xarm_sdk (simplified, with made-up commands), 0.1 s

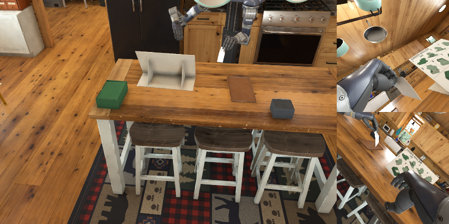R 430 -232 168, 17 19 -97, 64 73 26, 52, tips 14 14 125, 21 80 126, 4 80 126, -13 81 122, -28 83 109. L 469 202 210, 87 0 -50, -50 0 -87, 0, tips 16 -49 122, 22 -55 126, 4 -45 123, -12 -44 120, -28 -49 109. Base. Camera 2288 1041 1170, -62 -47 -62, -59 80 -2
right.set_servo_cartesian([430.1, -232.2, 168.2, 165.0, 0.2, 138.8])
right.set_gripper_position(458)
right.move_thumb(14.4, 13.7, 124.5)
right.move_index(21.1, 80.4, 125.6)
right.move_middle(4.2, 80.5, 125.6)
right.move_ring(-12.7, 81.1, 121.7)
right.move_little(-27.9, 82.8, 109.3)
left.set_servo_cartesian([469.4, 201.7, 209.8, -119.9, -0.1, -89.8])
left.set_gripper_position(0)
left.move_thumb(16.1, -48.7, 122.3)
left.move_index(22.3, -54.9, 125.8)
left.move_middle(4.3, -45.4, 122.8)
left.move_ring(-11.6, -44.2, 119.8)
left.move_little(-27.6, -49.4, 109.0)
base.move(0.0, 0.0, 0.0)

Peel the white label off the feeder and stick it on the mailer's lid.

right.set_servo_cartesian([425.4, -228.7, 170.1, 164.9, 0.3, 138.8])
right.set_gripper_position(461)
right.move_thumb(14.6, 13.4, 124.5)
right.move_index(21.1, 80.6, 125.7)
right.move_middle(4.3, 80.6, 125.8)
right.move_ring(-12.7, 81.6, 121.7)
right.move_little(-27.5, 83.7, 109.3)
left.set_servo_cartesian([463.7, 206.3, 209.4, -119.8, -0.2, -89.8])
left.move_thumb(16.5, -67.9, 112.6)
left.move_index(19.3, -29.9, 112.8)
left.move_middle(4.3, -46.4, 122.8)
left.move_little(-27.7, -49.3, 109.0)
base.move(11.3, -47.4, 2.7)
